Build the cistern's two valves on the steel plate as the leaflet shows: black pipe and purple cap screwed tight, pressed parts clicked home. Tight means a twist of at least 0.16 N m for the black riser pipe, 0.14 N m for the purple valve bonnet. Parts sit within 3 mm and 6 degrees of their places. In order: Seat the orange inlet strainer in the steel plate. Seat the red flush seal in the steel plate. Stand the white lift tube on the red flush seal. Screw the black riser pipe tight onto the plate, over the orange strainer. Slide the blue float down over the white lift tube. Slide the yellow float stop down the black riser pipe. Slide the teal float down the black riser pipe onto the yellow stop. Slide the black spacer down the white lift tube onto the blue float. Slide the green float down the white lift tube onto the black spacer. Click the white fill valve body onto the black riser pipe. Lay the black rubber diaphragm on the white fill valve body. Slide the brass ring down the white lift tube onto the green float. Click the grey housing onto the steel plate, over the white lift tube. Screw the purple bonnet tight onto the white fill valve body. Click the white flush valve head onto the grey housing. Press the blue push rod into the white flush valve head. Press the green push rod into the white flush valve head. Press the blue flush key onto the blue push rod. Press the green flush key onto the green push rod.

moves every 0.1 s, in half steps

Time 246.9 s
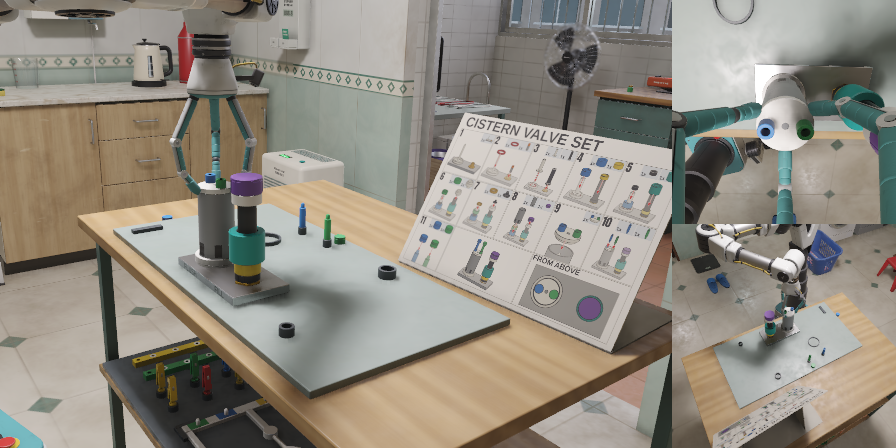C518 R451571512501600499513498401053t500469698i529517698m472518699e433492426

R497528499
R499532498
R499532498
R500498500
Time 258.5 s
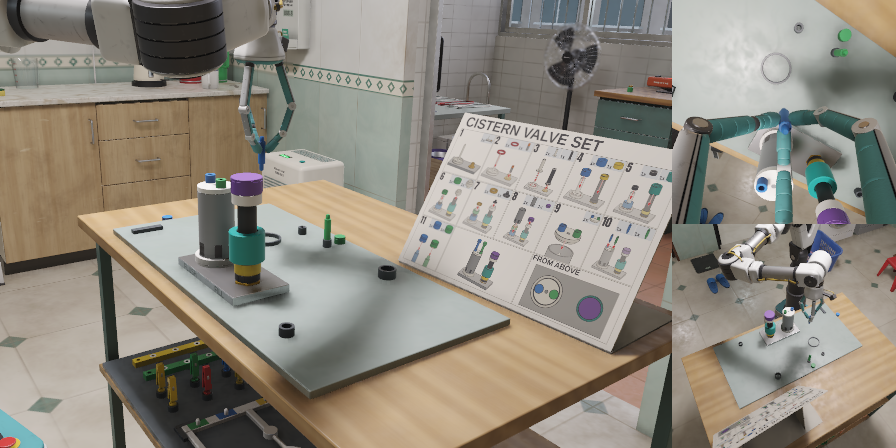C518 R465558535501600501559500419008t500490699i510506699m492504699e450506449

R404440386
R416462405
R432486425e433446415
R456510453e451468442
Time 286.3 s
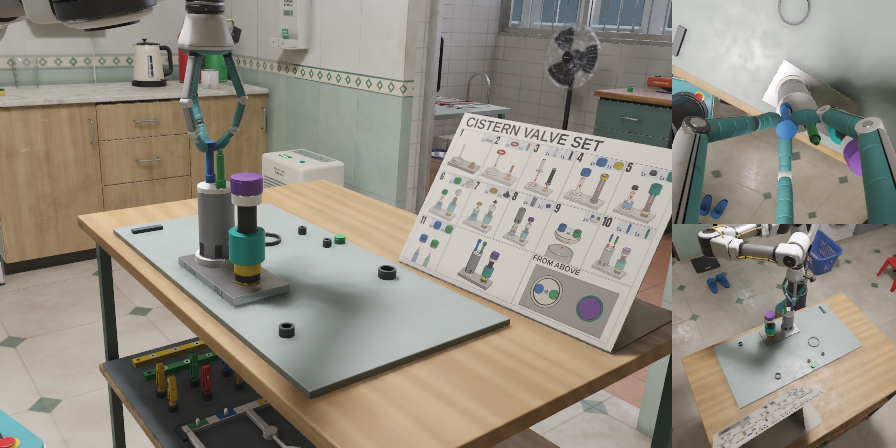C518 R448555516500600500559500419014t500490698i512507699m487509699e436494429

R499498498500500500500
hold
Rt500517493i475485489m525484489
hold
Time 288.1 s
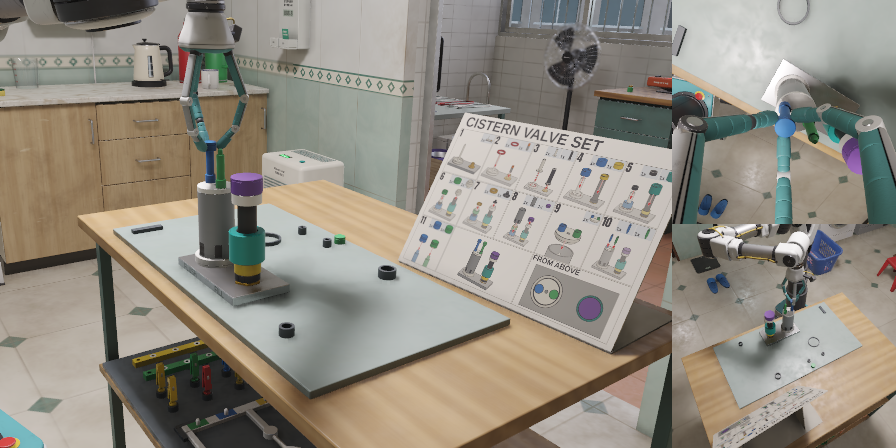C518 R449555516500600500559500419019t500486699i514507699m484509700e436494429

R497488502t500498499i502502499m498502499
R498470501t500489501i507505500m492505500
R503452505500504500500t500485502i511507501m489507501
R527452518500520500500t500488501i509506501m492504501
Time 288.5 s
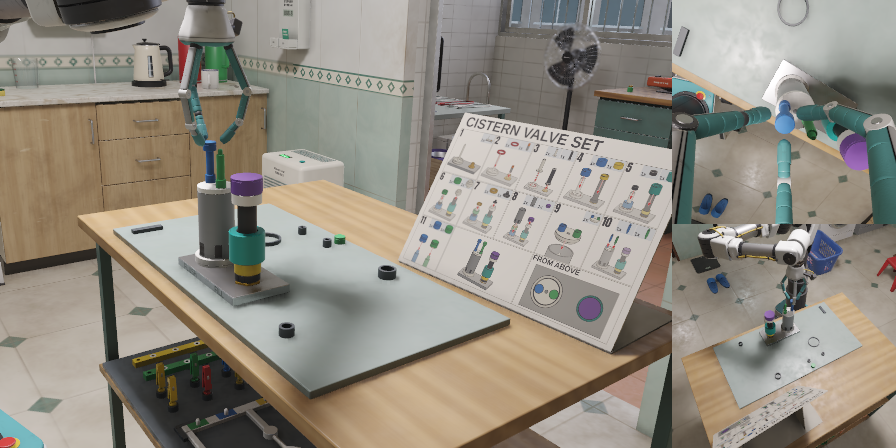C518 R449551516500600500559500419039t500475699i522512699m476514699e437495430

R554466536498538501500m497501500
R586504555498560501500
R606538568500574500500
R620564573499584498500
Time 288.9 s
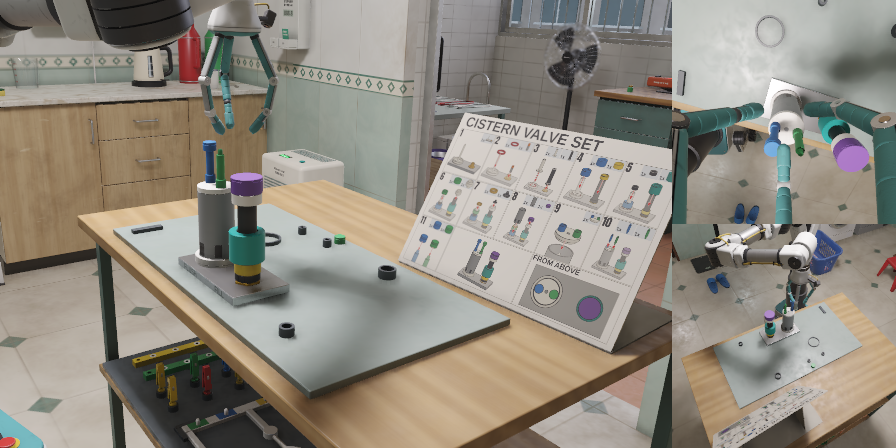C518 R460549524499600500534500406048t500470699i526515700m473515699e445500440

R623578574501586497500
R622586577501586497500
R621592575501584497500
R616598571499582496500
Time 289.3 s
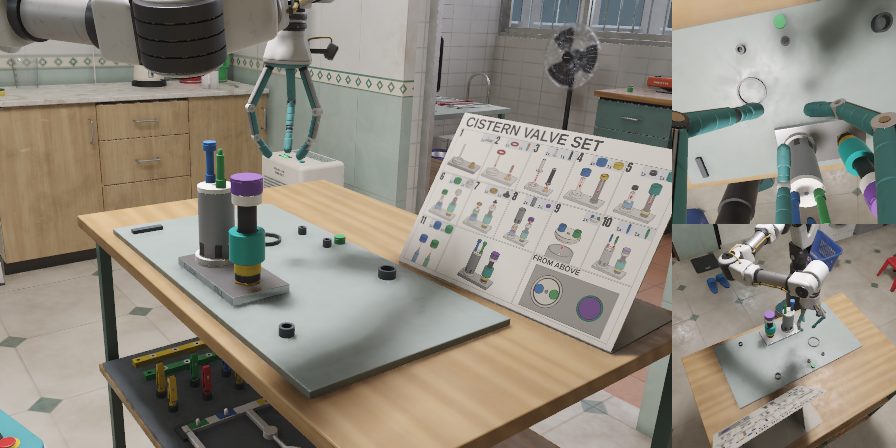C518 R481563536498600500487500401048t500470699i526515700m473515699e452509454

R609606568499578496500e526544584
R598618562499570496500
R584622552499560496500
R562618538501546497500
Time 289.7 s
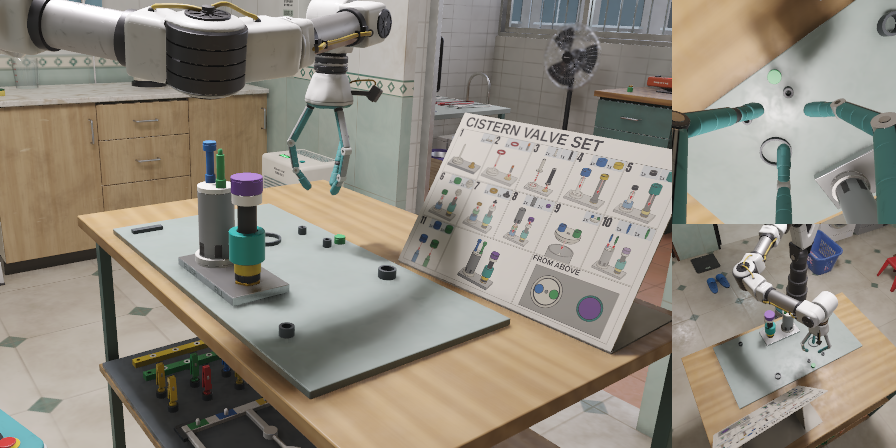C518 R498581546498600499449498414048t500470699i526515700m473515699e456516469

R541606525502530496500
R522582511502518496500
R509556506
R501530502
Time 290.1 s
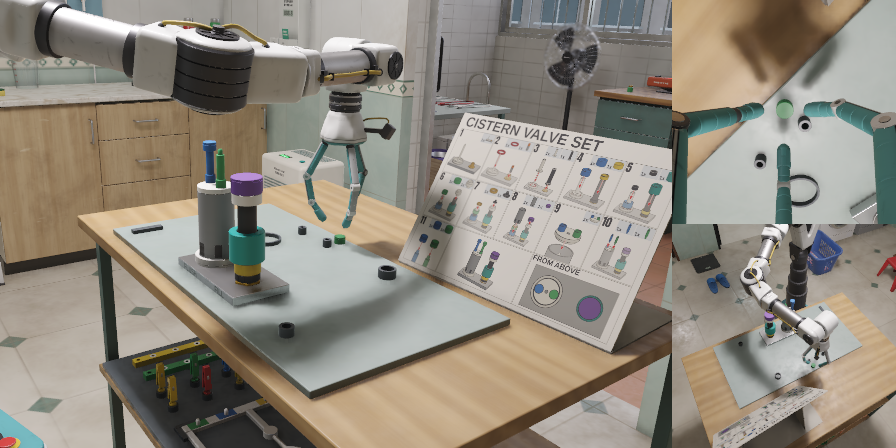C518 R503596550499600500437499422048t500470699i526515700m473515699e456521474

hold
hold
hold
hold
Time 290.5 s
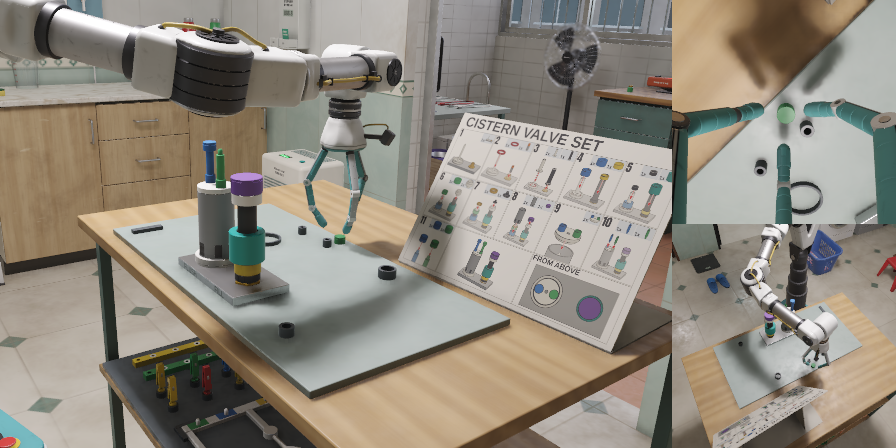C518 R504598550499600500437500422048t500470699i526515700m473515699e456522474

R498508497t500504500i495497500m504498500
R498520497499500498500
R498528497t500504500i495497500m504498500
R499528498t500504500i495497500m504498500
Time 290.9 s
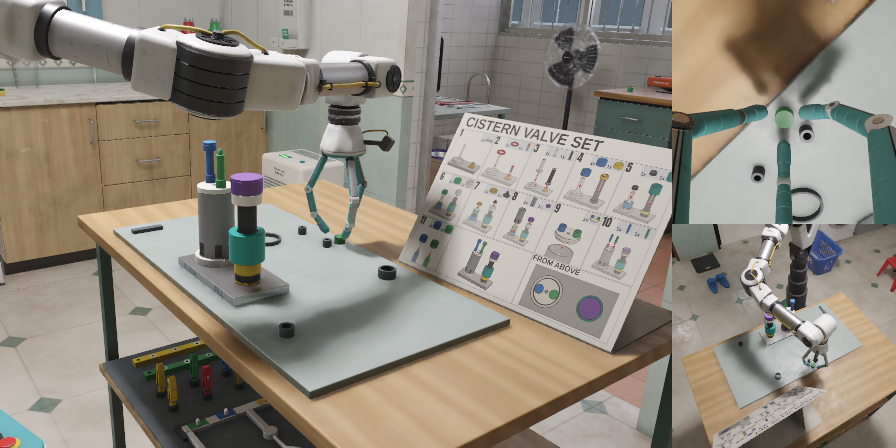C518 R504602549500600500437500422037t500474699i521512700m478513699e456523474

R499522498t500504500i495497500m504498500
R497516499t500504500i495497500m504498500
Rt500504500i495497500m504498500
Rt500504500i495497500m504498500
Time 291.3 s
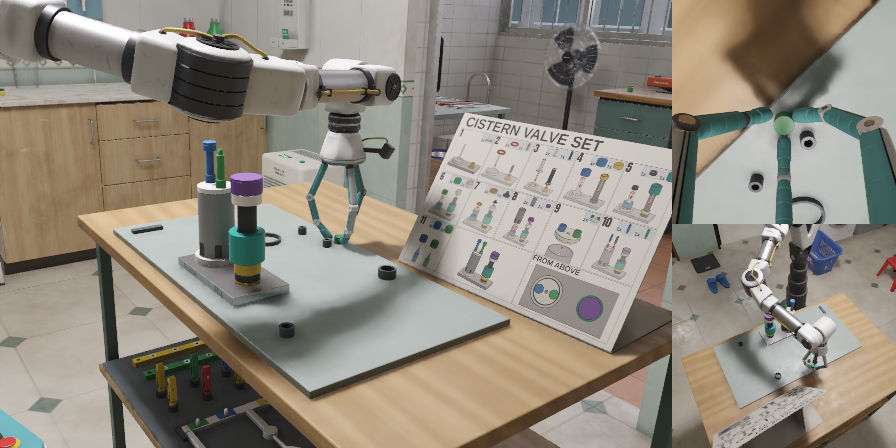C518 R504605549500600500437500422024t500480699i514508700m483510699e455524474

R497498499t500504500i495497500m504498500
Rt500504500i495497500m504498500
Rt500504500i499500500m504497500
Rt500503499i495497498m504497498
R496484498t500507497i489494495m510494496
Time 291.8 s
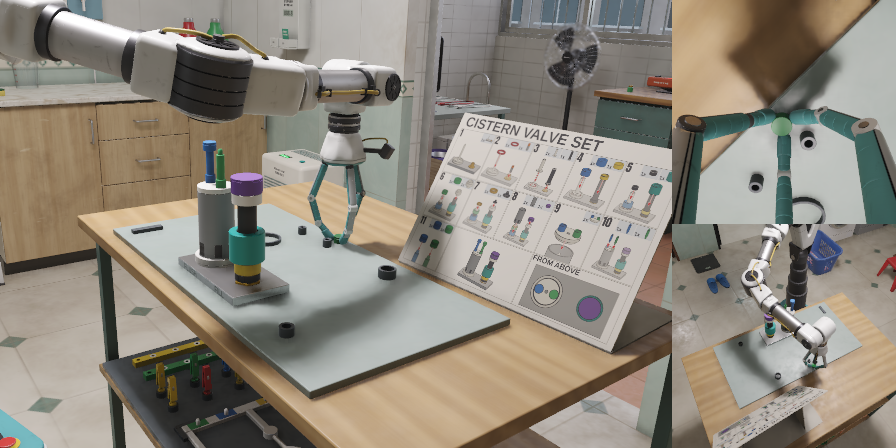C518 R504605549500600500437500422018t500483700i511506700m486509700e455524474

R496464498t500511496i483490493m515491494
R487428492500498500500
R475394481500496500500i486491494
R456370464500494500500t500511496
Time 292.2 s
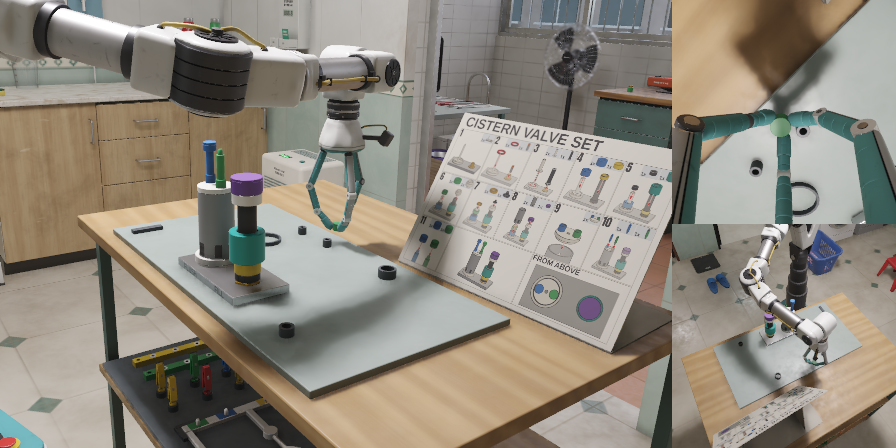C518 R503596548500600500438500422016t500484699i509506699m486508699e456521471

R436362449500492500500
R419368434500488500500
R405376424498486501500
R397386415499484503500
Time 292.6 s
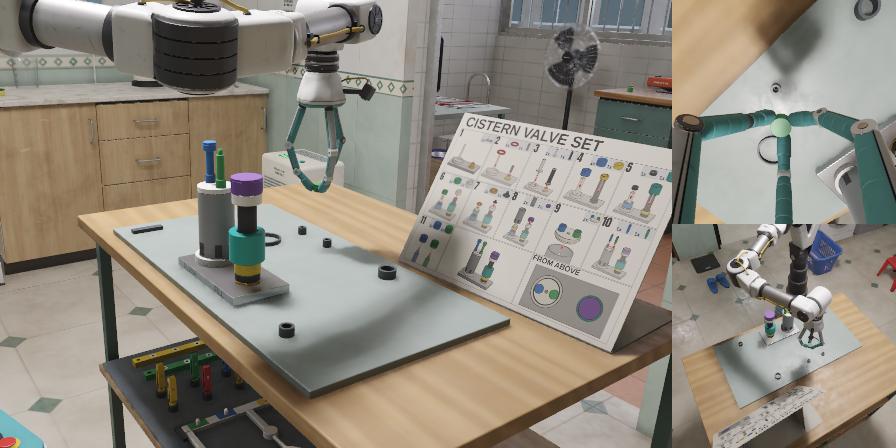C518 R492575539501600500442501418016t500484698i509506699m486508699e453512458

R389394411499484503500i487490494m515492494
R387402408499484503500
R384406407499484503500
R388410409499484503500
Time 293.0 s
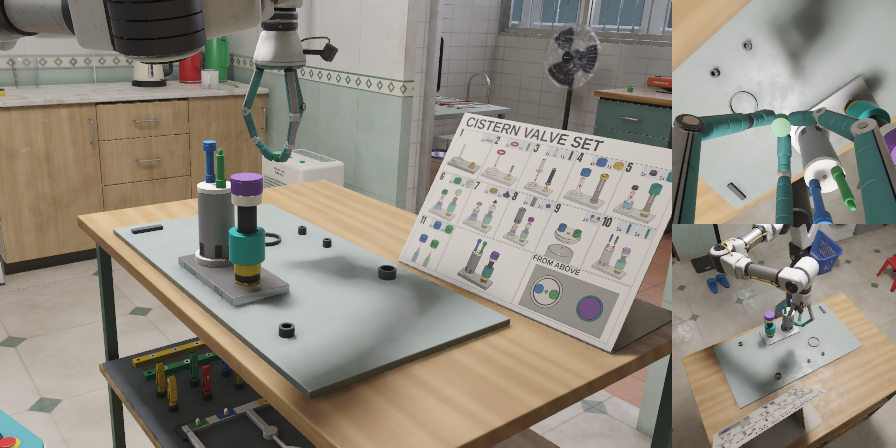C518 R474559524501600501450501413015t500484698i509505699m487508699e445501441

R393416413499484503500
R404436423499486503500
R417460435499488503500
R440488454499490503500
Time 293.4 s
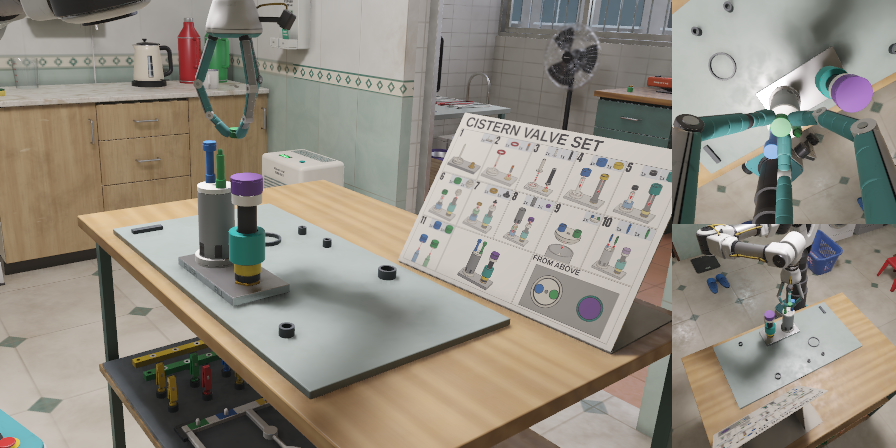C518 R459548511501600501457501410015t500484698i509505699m487508699e434492427

R463510474
R482518488e482494484
hold
R496504498498500501500t500511497i487489494m513491495
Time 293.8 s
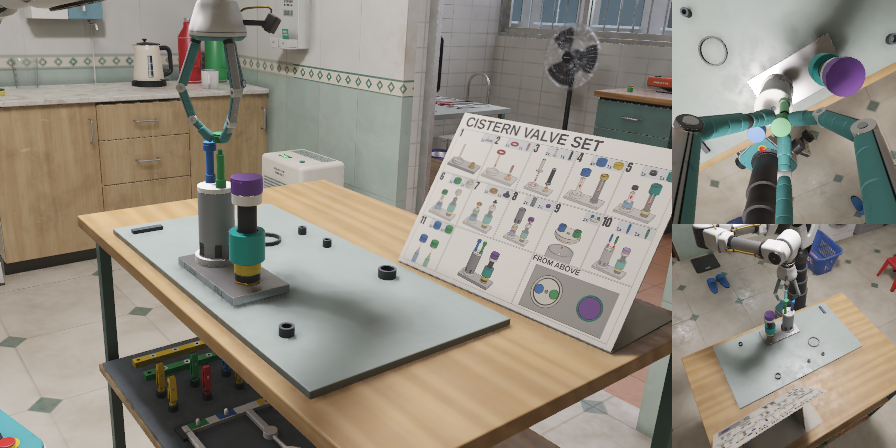C518 R454550508500600500460500408015t500484698i509505699m487508699e430489423

hold
R496498501
hold
hold
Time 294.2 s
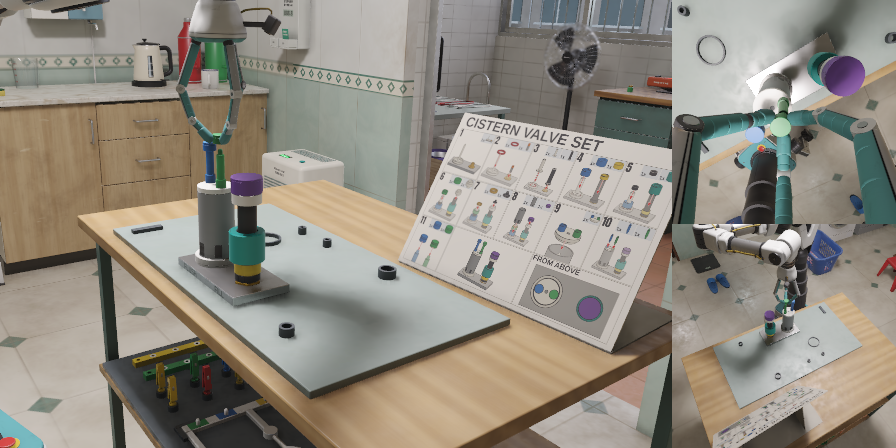C518 R454550507500600500460500409016t500483699i509505699m487507699e430490423

hold
hold
R497496502
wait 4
R498502497
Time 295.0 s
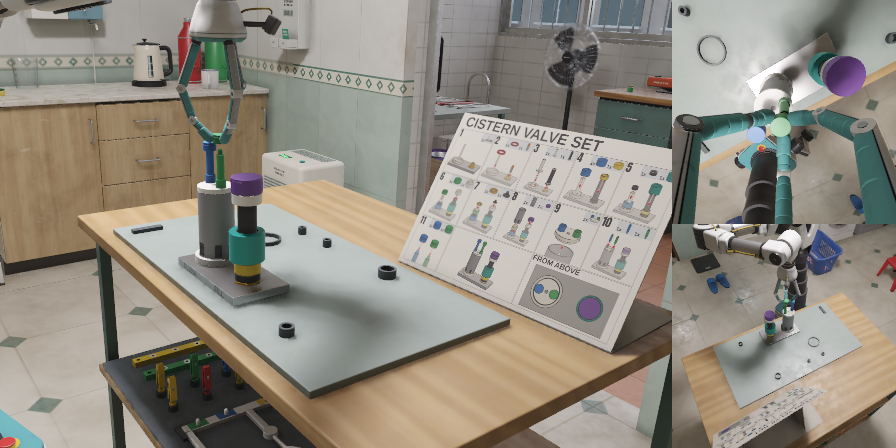C518 R454550508500600500460500409016t500483699i509505699m487507699e430490423

R498504494
R498508494
R497508495
R498510497
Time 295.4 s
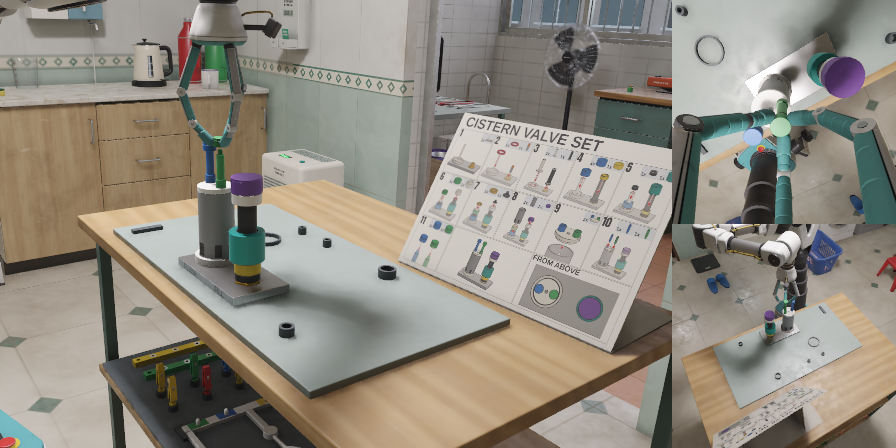C518 R455551507500600500460500408016t500483699i509505699m487507699e429489423

R497510499
R497510499
R497510499
R497510499
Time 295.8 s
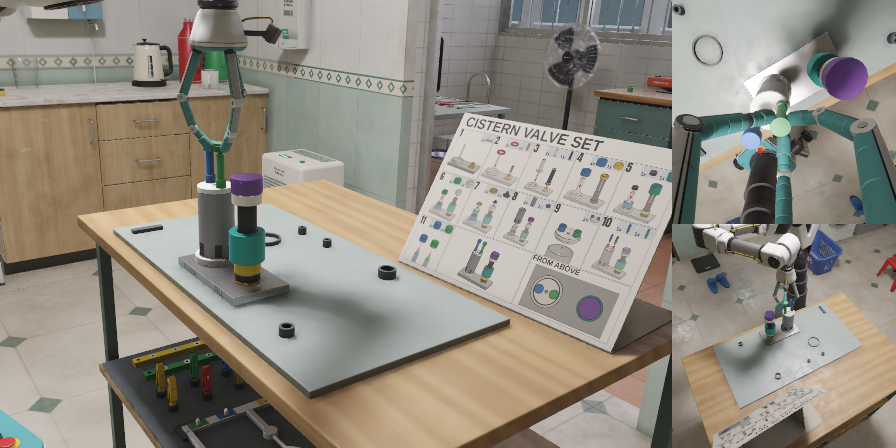C518 R455554507500600500460500409016t500483699i509505699m487507699e429489422

R497510499
R496508501
R497498499i488489495m513491495
hold
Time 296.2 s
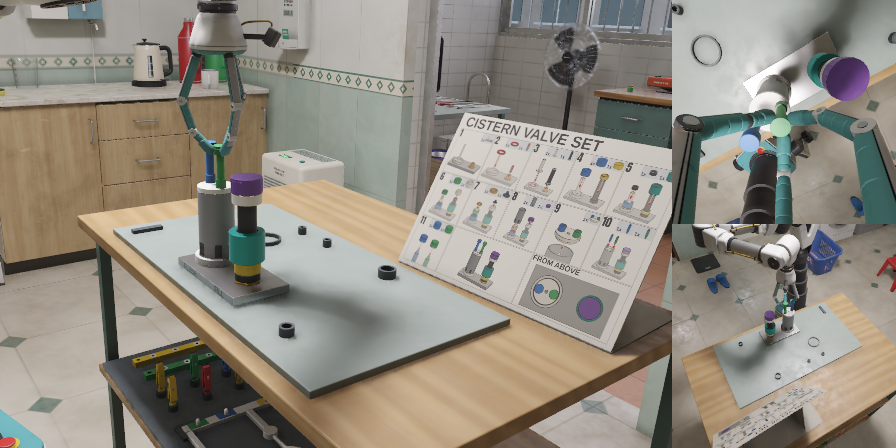C518 R455555507500600500460500409015t500483699i509505699m487507699e429489422

R498496501
hold
hold
hold
Rt500512496i487489493m513490494
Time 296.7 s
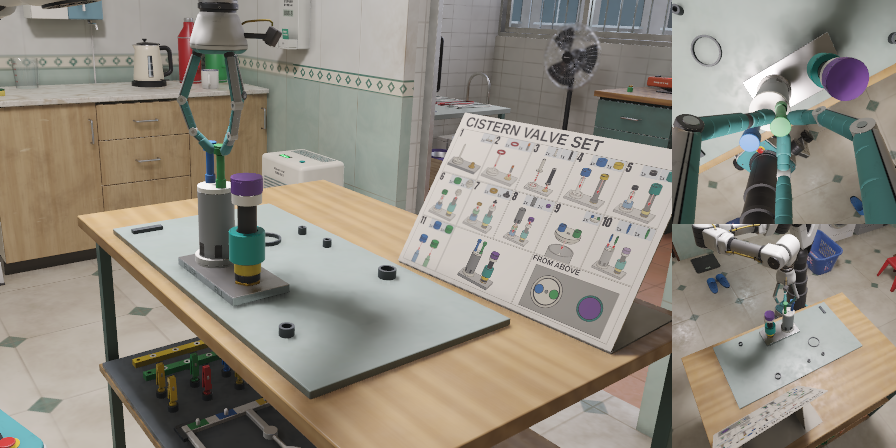C518 R455554507500600500460500409016t500483699i510504699m487507699e429489422

R496502501t500519493i479485489m521486490
R496506501t500520493i478484489m522485490
R496510501i478484489
R497512499
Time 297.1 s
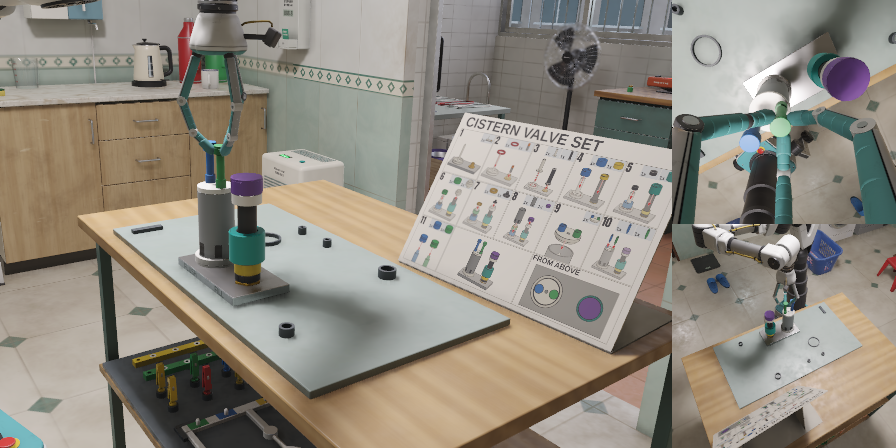C518 R455555507500600500460500409015t500484698i509504699m488507698e429489422

R497514499
R497518499500500500500
hold
R498498501
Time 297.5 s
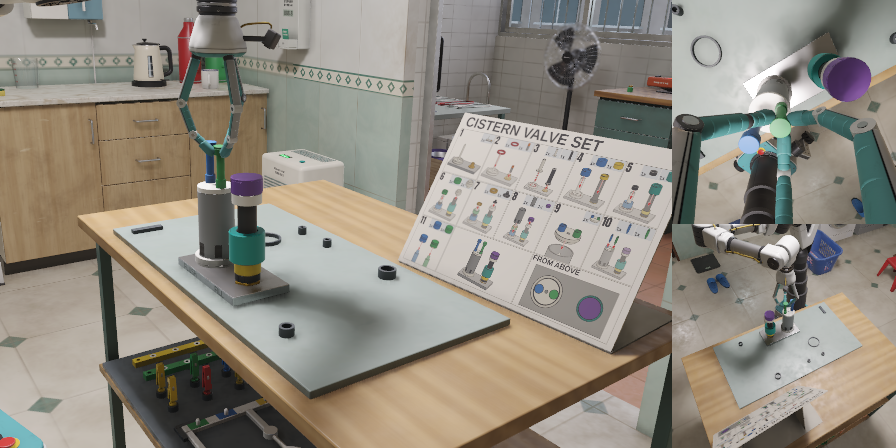C518 R455555507501600500459501409014t500484698i509504699m488507698e428488422

Ri476487488m523487490
hold
hold
hold
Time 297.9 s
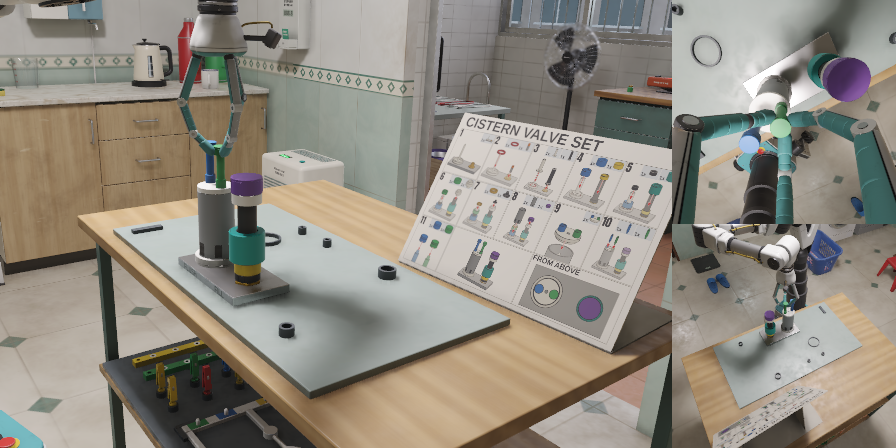C518 R455555507500600500460500409014t500484698i508505699m488508698e429489422

hold
R496494501
R496490501i477485488m523485489
hold
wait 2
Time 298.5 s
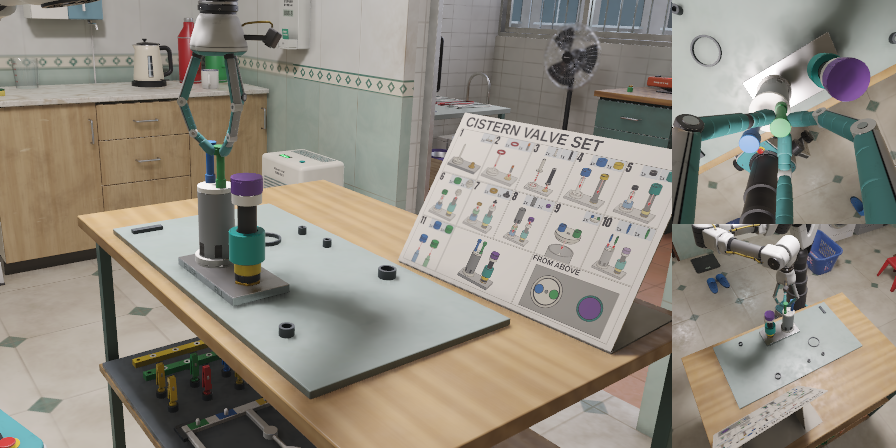C518 R455555507500600500460500409014t500484698i508505699m488508698e429489422

Rt500510497i488492495m512492495
R497494499t500500499i499500500m501500500
Rt500499500i501500500m499500500
R497492499t500499500i501501500m499501500
R496492501t500498500i501501499m499501499
